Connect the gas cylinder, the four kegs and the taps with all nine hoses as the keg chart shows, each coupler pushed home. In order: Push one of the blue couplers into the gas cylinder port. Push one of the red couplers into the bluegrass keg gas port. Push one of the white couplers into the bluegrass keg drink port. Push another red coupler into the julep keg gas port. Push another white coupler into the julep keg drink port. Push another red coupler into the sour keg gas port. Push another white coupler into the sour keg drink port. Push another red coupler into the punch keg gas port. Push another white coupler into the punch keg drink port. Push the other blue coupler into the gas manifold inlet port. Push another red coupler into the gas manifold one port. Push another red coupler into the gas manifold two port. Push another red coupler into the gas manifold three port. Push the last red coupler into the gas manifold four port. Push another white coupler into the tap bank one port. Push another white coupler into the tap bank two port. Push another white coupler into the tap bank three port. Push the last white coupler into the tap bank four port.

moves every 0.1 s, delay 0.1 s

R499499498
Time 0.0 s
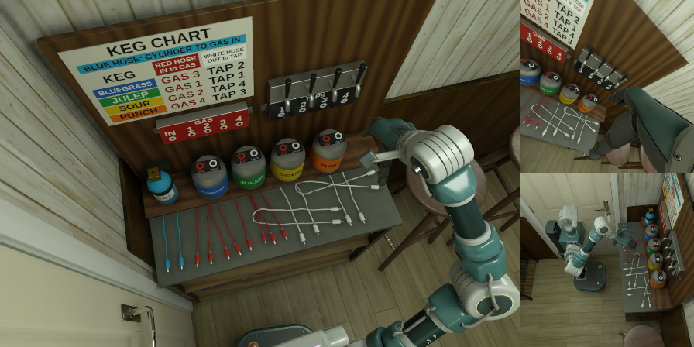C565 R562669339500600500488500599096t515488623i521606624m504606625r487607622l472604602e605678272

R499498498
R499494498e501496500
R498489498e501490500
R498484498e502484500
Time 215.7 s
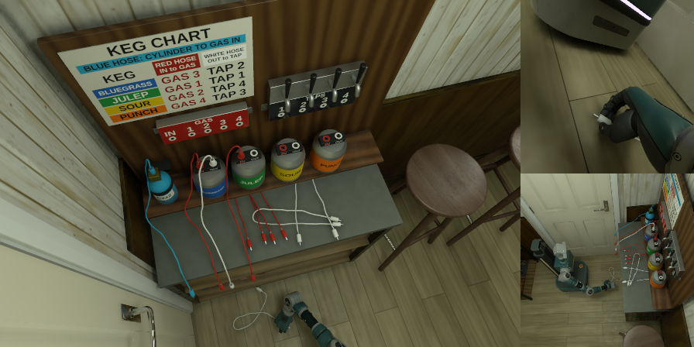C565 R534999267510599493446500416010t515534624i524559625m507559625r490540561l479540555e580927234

Rr500500497l501501498
hold
Rr500501497l500500498
hold
Rl500500498
hold
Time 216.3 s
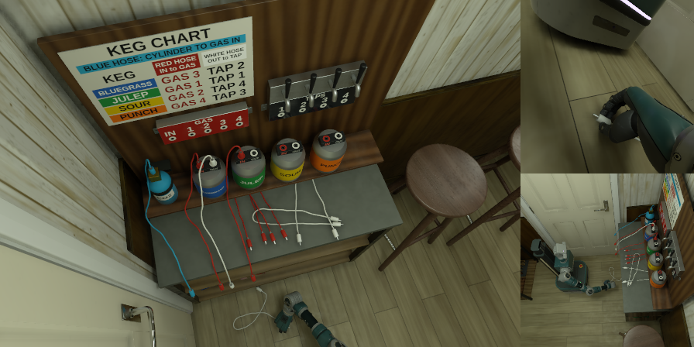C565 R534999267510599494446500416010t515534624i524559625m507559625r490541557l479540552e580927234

Rr499501499l500501499
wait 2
R502491500501499501500r500502499l500501499
R502480499501498504500e517502495
R502471499502496509500
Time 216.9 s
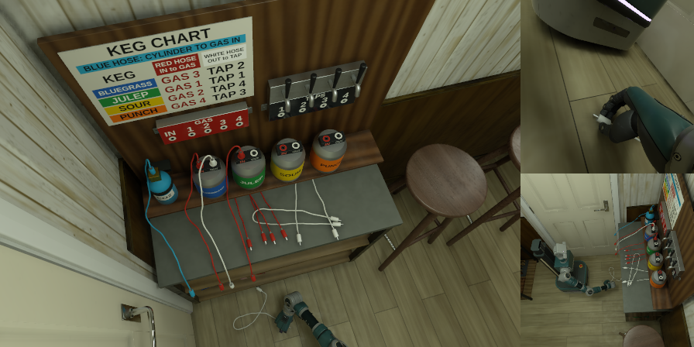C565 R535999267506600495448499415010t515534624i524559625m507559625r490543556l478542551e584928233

R502469498503493514500
R502472499503492517500
R502477498503492517500
R502481498503491517500
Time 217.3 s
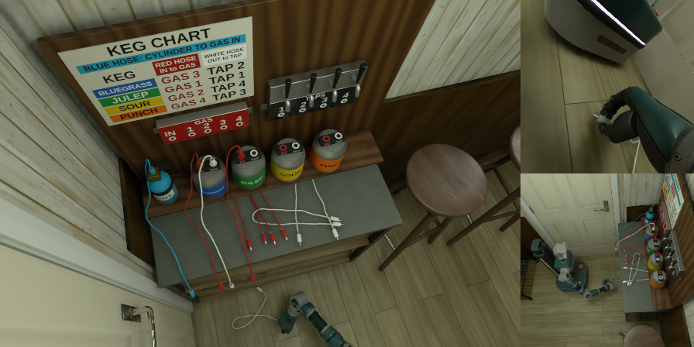C565 R535996266487599499457493410010t515534624i524559625m507559625r490543556l478542551e594927230

R502483498504491518500
R502485498504491518500
R503486499504492517500
R502487499503492517500
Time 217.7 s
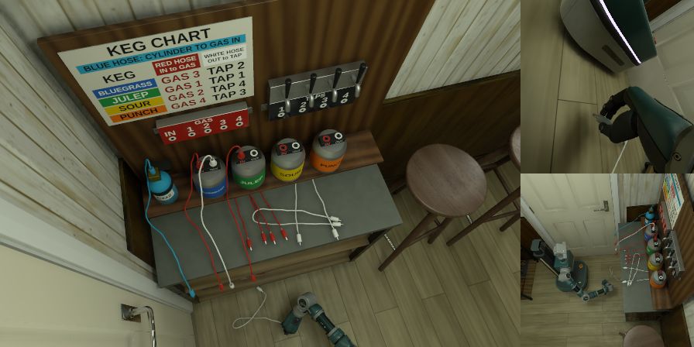C565 R535988266460592502473490404010t515534624i524559625m507559625r490543556l478542551e601927226

R502488499503492518500
R501488499504491518500
R502488499504491518500
R502486499504492518500
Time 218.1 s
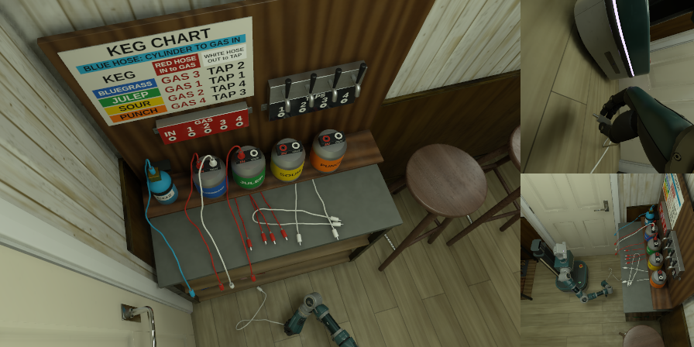C565 R534983265440580500486490402010t515534624i524559625m507559625r490543556l478542551e604927224

R502486498504493518500
R502485498504494518500
R502483498505495518500
R502480498505496518500
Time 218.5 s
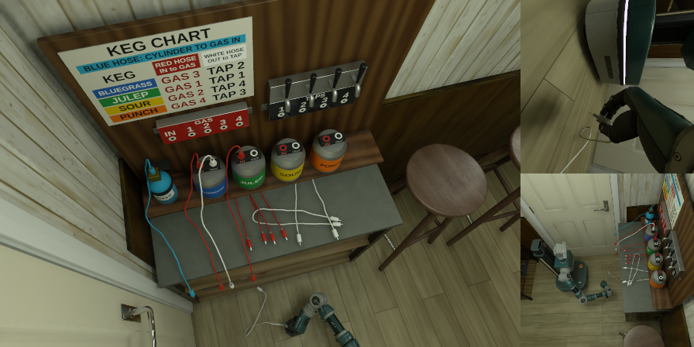C565 R534975265420560499498495400010t515534624i524559625m507559625r490543556l478542551e607927222

R502477496505498518500e507504487
R502472495504503518500
R503468494504508516500
R504464493504511512500
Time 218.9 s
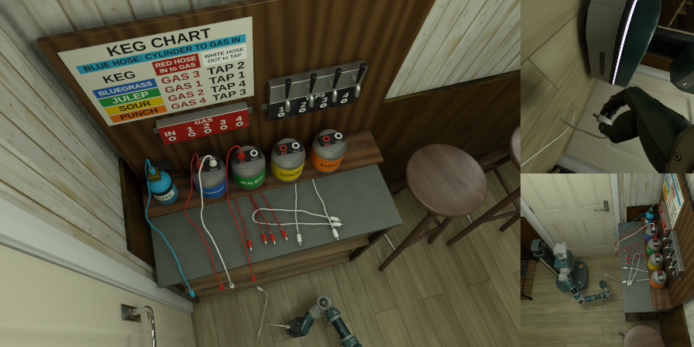C565 R535963263409540508492501400010t515534624i524559625m507559625r490543556l478542551e612928215

R504462491504512509500
R503460490505509507500
R503460490506506505500
R502460491508504503500
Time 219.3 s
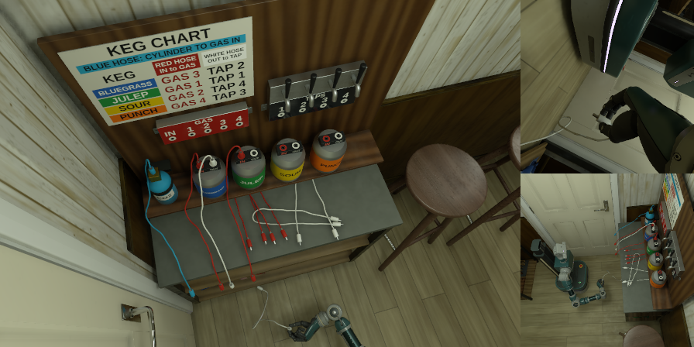C565 R536948260407532520481507402010t515534624i524559625m507559625r490543556l478542551e622926205

R502460490508503502500
R502460490509501502500e514491491
R502460490509500502500e512491494
R502461491510499501500e512490498
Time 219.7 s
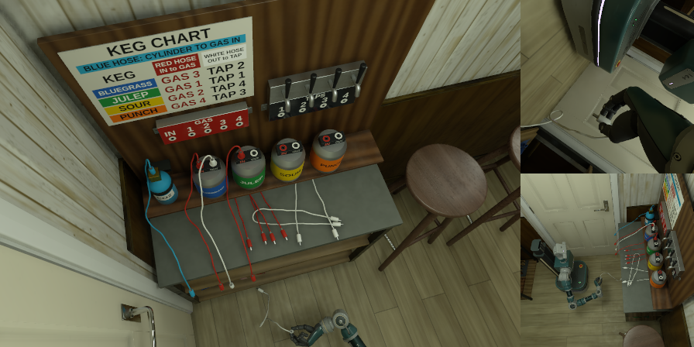C565 R537932256407527526478518404010t515534624i524559625m507559625r490543556l478542551e629922201

R502461491510499500500e512488500
R501464491509498500500
R501469492508498500500
R500481495
